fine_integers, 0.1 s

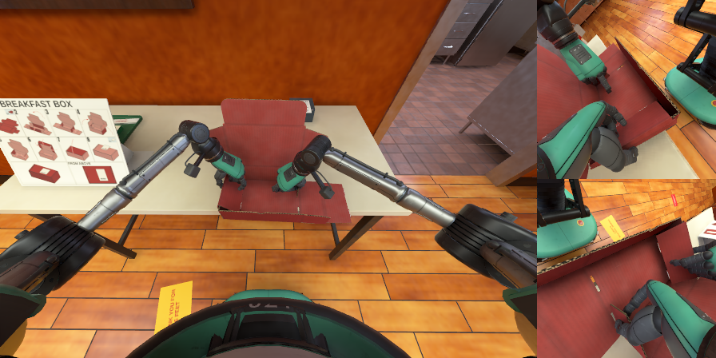R 472 -94 834, 39 -34 -86, -18 89 -43, 26, tips 19 31 124, 18 44 123, -1 101 124, -10 43 56, -22 42 51. L 456 129 861, 1 25 -97, 0 97 25, 24, tips 15 -23 124, 13 -81 124, 6 -43 70, -10 -41 63, -21 -39 57. Base. Head 0 48. Camera 105 -2 1349, 62 0 -79, 0 -100 0
47184,-9444,83439,-3654,27047,-5650,2636,1914,3135,12362,1803,4442,12327,-59,10101,12379,-1004,4335,5578,-2165,4156,5073,45600,12916,86054,89,31039,3920,2439,1487,-2275,12355,1323,-8106,12430,630,-4320,6981,-977,-4120,6262,-2125,-3944,5665,0,0,0,10,8361

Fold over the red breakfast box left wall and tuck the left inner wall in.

46984,-9684,82396,-3796,27169,-6219,1132,1929,5958,11156,2135,2532,11304,162,10652,12461,-1037,4281,5591,-2124,4151,5140,45479,13852,84612,121,31274,3396,913,1537,-2381,12339,1539,-6948,12395,632,-4320,6992,-981,-4121,6275,-2059,-3947,5602,2,-10,-4,16,8363
